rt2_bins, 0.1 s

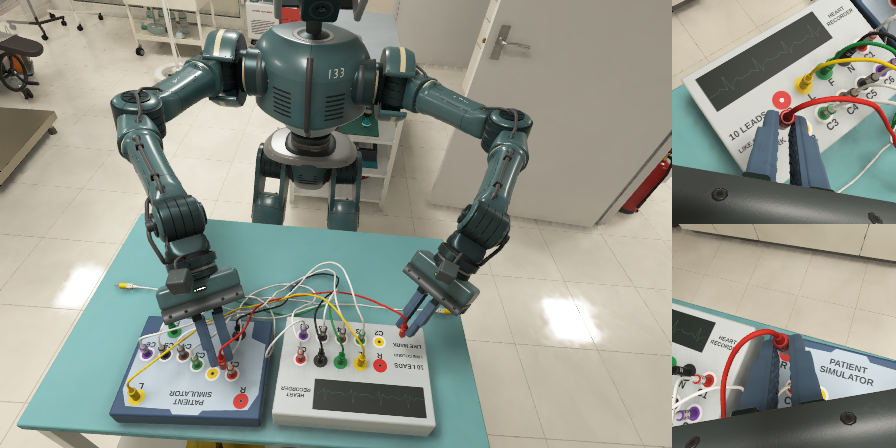R 734 -79 167, 61 34 -72, 47 -88 -1, 11. L 653 216 150, 41 -43 -80, -74 -67 -2, 11. Base. Camera 981 55 708, -71 4 -71, -3 100 9

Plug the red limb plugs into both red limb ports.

0 129 130 113 129 127 128 254 133 123 120 126 127 130 255 128 128 128
